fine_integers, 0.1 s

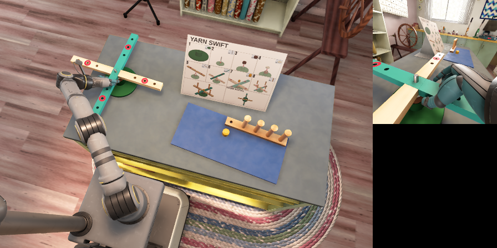R 559 272 96, 62 -8 -78, -5 -100 6, 30, tips 12 10 104, 12 69 106, 5 37 62. Base. Camera 44 -230 1184, 34 10 -94, 27 -96 0
55857,27177,9582,28987,-436,10126,3028,1232,995,10444,1234,6904,10556,508,3663,6192,0,0,0

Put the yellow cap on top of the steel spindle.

55563,27189,10436,28991,-439,10135,3058,1230,1014,10446,1234,6921,10508,509,3670,6214,14,16,-4
